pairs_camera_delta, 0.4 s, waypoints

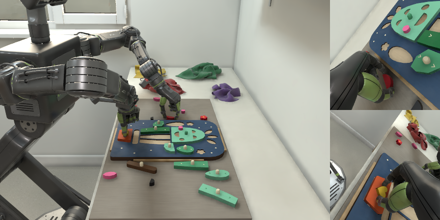R -151 79 1192, -1 90 43, -2 -43 90, 14, tips 15 26 124, 15 65 125, 7 45 62, -10 42 56, -22 41 51. L 23 27 1357, 0 90 43, -93 -16 32, 20, tips 15 -22 125, 15 -72 126, 6 -43 74, -10 -40 66, -21 -39 59. Base. Camera 1433, 1 -90 -43

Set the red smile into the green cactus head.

R: position x=-1 y=-7 z=-23 rotation rx=-0.2 ry=+0.2 rz=+0.2 grip=+9 thumb thumb_x=+0 thumb_y=-5 thumb_z=+0 index index_x=+0 index_y=+9 index_z=+0 middle middle_x=+0 middle_y=-1 middle_z=+7 ring ring_x=+0 ring_y=-1 ring_z=+6 little little_x=+0 little_y=-2 little_z=+5 | L: position x=+1 y=-7 z=-3 grip=-16 thumb thumb_x=+0 thumb_y=-7 thumb_z=-2 index index_x=+0 index_y=+7 index_z=-2 middle middle_x=+0 middle_y=+0 middle_z=-3 ring ring_x=+0 ring_y=+0 ring_z=-3 little little_x=+1 little_y=+0 little_z=-3 | base forward=+0 left=+0 turn_left=+0.0
